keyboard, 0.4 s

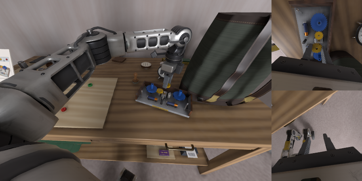R 390 227 41, 0 100 0, 95 0 -31, 44. L 154 287 382, 0 100 0, 62 0 79, 30. Base. Head 27 41. Camera 1173, 0 66 76, 100 0 0

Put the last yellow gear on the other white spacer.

L> d25 f30 s2 x6
